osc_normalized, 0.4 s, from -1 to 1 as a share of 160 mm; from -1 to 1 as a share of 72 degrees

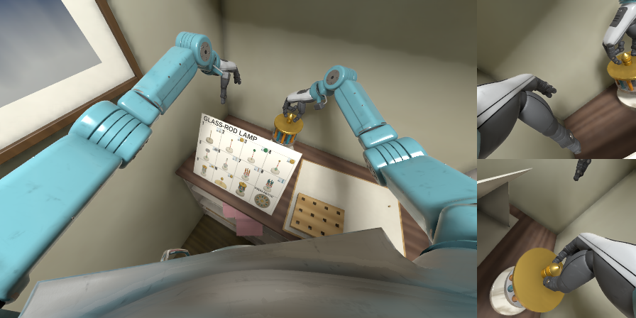R 599 -303 249, 0 0 -100, 79 61 -1, 17, tips 15 25 124, 15 69 126, 6 44 72. L 656 -57 355, 10 -11 -99, -80 58 -15, 96, tips 15 12 123, 21 -106 124, 4 -106 125. Base. Camera 99 -10 701, 57 -8 -82, -14 -99 0

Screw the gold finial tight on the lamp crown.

[0.002, 0.001, 0.001, 0.000, 0.001, -0.006, 1.00, 0.006, 0.049, -0.010, 0.006, -0.054, -0.016, 0.001, -0.001, -0.008, 0.000, 0.000, 0.000, 0.000, 0.000, 0.000, -1.00, 0.000, 0.000, 0.000, 0.000, 0.000, 0.000, 0.000, 0.000, 0.000, 0.000, 0.000, 0.000]
